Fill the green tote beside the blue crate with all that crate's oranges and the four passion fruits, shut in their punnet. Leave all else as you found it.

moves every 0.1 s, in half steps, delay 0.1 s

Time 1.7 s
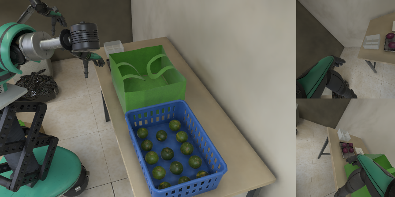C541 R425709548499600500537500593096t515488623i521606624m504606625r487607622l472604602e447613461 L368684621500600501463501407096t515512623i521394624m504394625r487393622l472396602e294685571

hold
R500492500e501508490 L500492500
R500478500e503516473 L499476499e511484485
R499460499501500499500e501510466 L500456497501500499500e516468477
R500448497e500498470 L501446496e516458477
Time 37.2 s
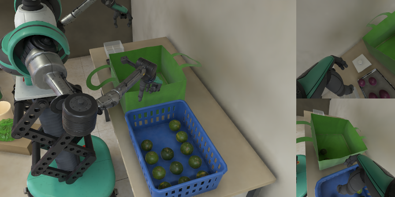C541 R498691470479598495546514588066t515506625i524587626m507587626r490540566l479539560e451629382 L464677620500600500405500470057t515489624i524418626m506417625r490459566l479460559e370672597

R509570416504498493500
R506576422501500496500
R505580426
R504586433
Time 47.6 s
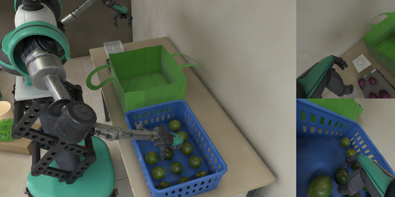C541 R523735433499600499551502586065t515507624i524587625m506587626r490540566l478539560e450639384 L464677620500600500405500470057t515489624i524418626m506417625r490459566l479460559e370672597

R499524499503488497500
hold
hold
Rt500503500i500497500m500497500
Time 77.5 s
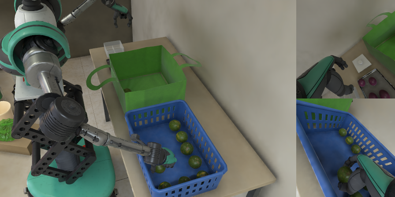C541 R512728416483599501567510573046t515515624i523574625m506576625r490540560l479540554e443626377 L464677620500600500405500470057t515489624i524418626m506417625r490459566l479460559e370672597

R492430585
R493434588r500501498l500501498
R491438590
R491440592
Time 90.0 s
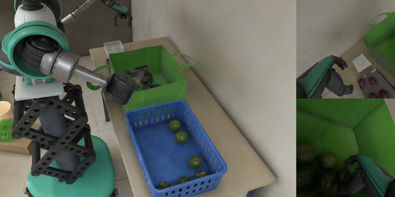C541 R504738525503597475545521587068t515503625i524587625m506587625r490541560l478540555e477652439 L464677620500600500405500470057t515489624i524418626m506417625r490459566l479460559e370672597

Rr500500502l500500502
Rr500500502
R501484501r500500502
R501454501l501500501
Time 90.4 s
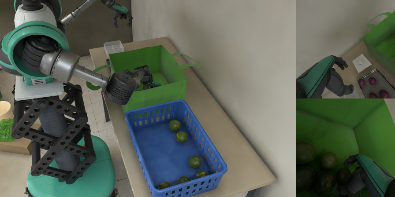C541 R504738525503597475545521587067t515505625i524587625m506587625r490540564l478540558e477652439 L464677620500600500405500470057t515489624i524418626m506417625r490459566l479460559e370672597

R503424500t500499500i500503500m500502500
R504404498e519454479
R507396495m500502500l500499501
R508394494
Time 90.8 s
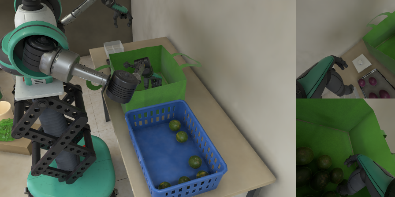C541 R505721525504597476545520587069t515504625i524589625m507589625r490541566l479540559e480643434 L464677620500600500405500470057t515489624i524418626m506417625r490459566l479460559e370672597

R512394490501502499500
R518396481507504495500
R523402469514508491500e498458443
R528410455518510489500
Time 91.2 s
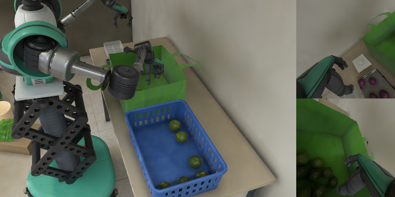C541 R508699521506598479548516587070t515504625i524590625m507589625r490540566l478539560e481634425 L464677620500600500405500470057t515489624i524418626m506417625r490459566l479460559e370672597

R535428438519512488500
R542454419521514486500
R546478409522514485500
R547500405523514483500
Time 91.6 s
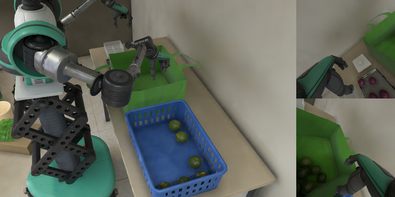C541 R516685508514599493556497583070t515504625i524590625m507589625r490540566l478539560e474630405 L464677620500600500405500470057t515489624i524418626m506417625r490459566l479460559e370672597

R545520406523514483500
R544536407521512484500
R543548415518510486500
R541562423515510489500
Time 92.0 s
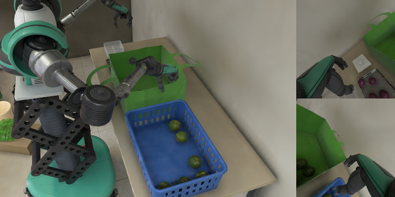C541 R526690489526596507562477575070t515504625i524590625m507589625r490540566l478539560e461632390 L464677620500600500405500470057t515489624i524418626m506417625r490459566l479460559e370672597

R534576439511508491500e478514483
R524592459
R516600477501502499500
R509604490
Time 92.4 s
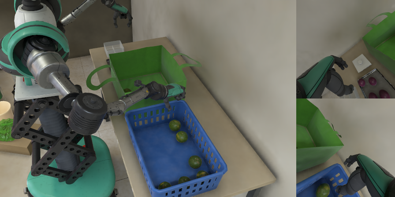C541 R533707478531594513564470571070t515504625i524590625m507589625r490540566l478539560e459638390 L464677620500600500405500470057t515489624i524418626m506417625r490459566l479460559e370672597

R503586494
R499544499
hold
hold
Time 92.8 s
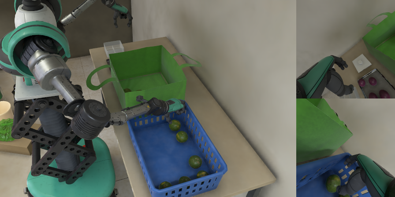C541 R533722476531594513564469570070t515504625i524590625m507589625r490540566l478539560e459644393 L464677620500600500405500470057t515489624i524418626m506417625r490459566l479460559e370672597

R500498500
hold
hold
hold
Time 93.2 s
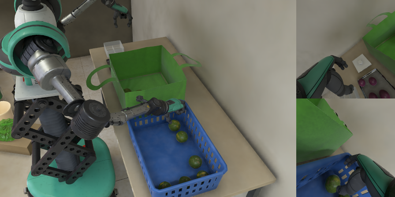C541 R533721476531594513564469570070t515504625i524590625m507589625r490540566l478539560e459644393 L464677620500600500405500470057t515489624i524418626m506417625r490459566l479460559e370672597

hold
R503538497
R504574493m499501500
R501578493
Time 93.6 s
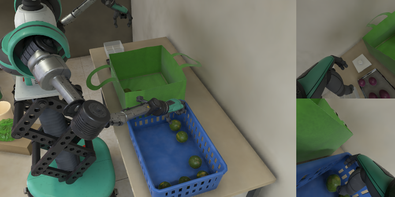C541 R534727476531594513564469570070t515504625i524590625m507589625r490540566l478539560e458649395 L464677620500600500405500470057t515489624i524418626m506417625r490459566l479460559e370672597

R501554496m499502500
R501528499
R500510500500500500500
Rm500502500
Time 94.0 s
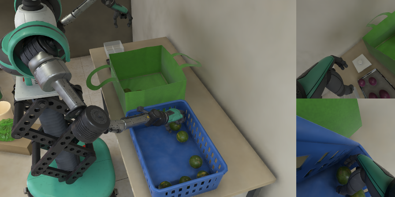C541 R534736475531594513564469570070t515504625i524590625m506589625r490540566l478539560e456654397 L464677620500600500405500470057t515489624i524418626m506417625r490459566l479460559e370672597

Rt500501500i500497500m500498500
Rt500507500i500492500m500491500
Rt500510500i500488500m500488500
Rt500510500i500488500m500488500
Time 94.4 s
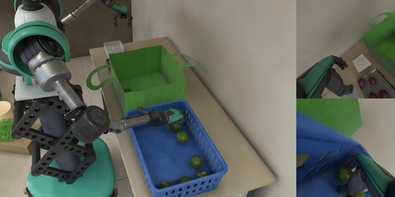C541 R534736475531594513564469570062t515507625i524584625m506585625r490540566l478539560e457655397 L464677620500600500405500470057t515489624i524418626m506417625r490459566l479460559e370672597

Rt500509500i500495500m500495500
Rt500500499i499499500m500499500
Rt500507499i499497500m500497499r500500499l501501498
Rt501514498i499493499m500493498r500500497
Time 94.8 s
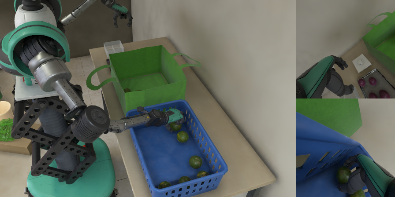C541 R534736475531594513564469570052t515512625i524579626m506579626r490540566l478539560e457655397 L464677620500600500405500470057t515489624i524418626m506417625r490459566l479460559e370672597

R500494500t501517498i499492499m500492498l501501497
R500472500t501518498i499490499m500490498r500500497
R503444500t501518498m500490498r500500497l500500498
R504414498i500490499l500500498
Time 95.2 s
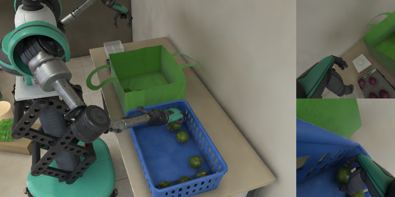C541 R534733475531594513564469570048t515513624i523577625m506577625r490541562l479540556e457651395 L464677620500600500405500470057t515489624i524418626m506417625r490459566l479460559e370672597

R500394497r500500497l500500498
R496384499
R490384502t500519497r500501497l500501498
R479388514500500503500
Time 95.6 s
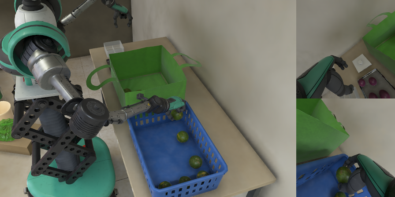C541 R534711475531594513564469570048t515513624i524576626m506576625r490540560l479540554e458636388 L464677620500600500405500470057t515489624i524418626m506417625r490459566l479460559e370672597

R470394530500500506500e498452485
R461404548499504510500r500501498l500501498e510466501
R453416563495506514500e522480515
R444432576494506519500e535490530
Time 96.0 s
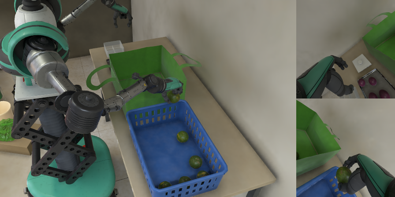C541 R527689482527596511567473569048t515513624i524576626m506577625r490542557l478541552e459629388 L464677620500600500405500470057t515489624i524418626m506417625r490459566l479460559e370672597

R440448583494506522500t502518497r500501499e547498546
R437466589494508524500e557504563
R436482593494510524500e560508574
R435504592493510526500e558514585
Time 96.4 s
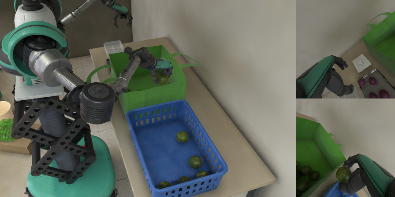C541 R513680500511599506574488566048t516513624i524576626m506576625r490543556l478542551e470629400 L464677620500600500405500470057t515489624i524418626m506417625r490459566l479460559e370672597

R436520591493510526500e551518593
R437538586493510529500e542524596
R440550580494510527500e531530593
R442562575493510526500e521536590
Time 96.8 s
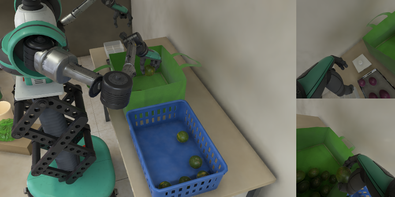C541 R500684516494600501579504561048t516513624i524576626m506576625r490543556l478542551e478632415 L464677620500600500405500470057t515489624i524418626m506417625r490459566l479460559e370672597

R445566572494510524500e512538587
R448574569494508522500e502542583
R451578566495508517500e495542579
R450580563496506516500e489542574
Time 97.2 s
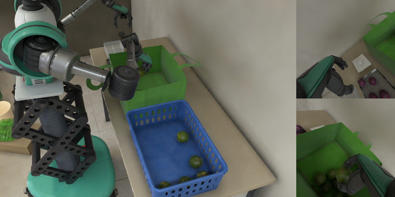C541 R487701533474597496581524554048t516513624i524576626m506576625r490543556l478542551e481643438 L464677620500600500405500470057t515489624i524418626m506417625r490459566l479460559e370672597

R452586559496504513500e482546570
R454588556499504507500e476546565
R456588551501502501500e471544558
R464584543e471540549
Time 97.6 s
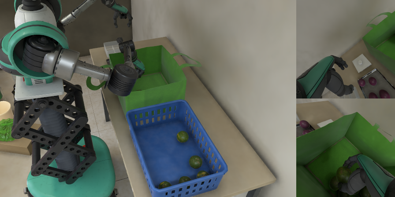C541 R476719546466594494580532551048t516513624i524576626m506577625r490543556l478542551e476652453 L464677620500600500405500470057t515489624i524418626m506417625r490459566l479460559e370672597

R472578534t500514499i499493499m500494499e472536542
R481564521t500505500i500498500m500498500e476528529
R489546512t500499500i500501500m500501500
R496524504t500499500i500501500m500501500
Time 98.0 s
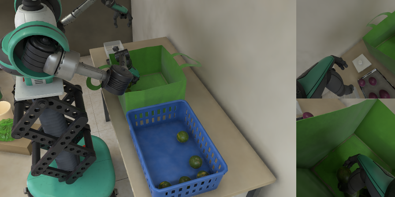C541 R471734552466594495580532551049t515513624i524576626m506577626r490543556l478542551e471658459 L464677620500600500405500470057t515489624i524418626m506417625r490459566l479460559e370672597

Rt500499500i500502500m500502500
Rt500499500i500502500m500502500
R501500499t500496500i500507500m500506500r500499501l500499501
Rt500494500i500508500m500507500r500497503l500500503
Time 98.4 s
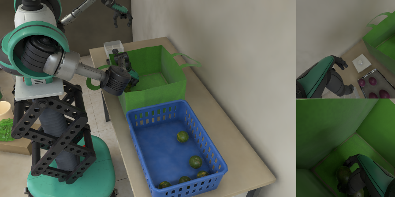C541 R470737553467594495580531551054t515510625i524579626m506580626r490543556l478542551e470659460 L464677620500600500405500470057t515489624i524418626m506417625r490459566l479460559e370672597

Rt500496500i499506500r500498506l500499504
Rt500499500r500499504l501497504
Rr500500503l501498505
Rt500501500r500500502
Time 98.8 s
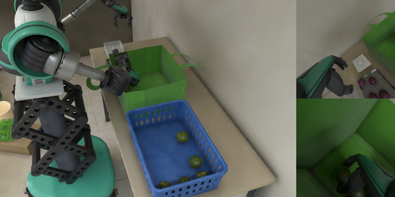C541 R470737553467594495580531551065t515506624i524586626m506586626r490540561l478539556e470659460 L464677620500600500405500470057t515489624i524418626m506417625r490459566l479460559e370672597

Rr500500502
Rr500500502l500500502
R504478493r500500502
R511446485t500499500i500502500m500502500r500500502
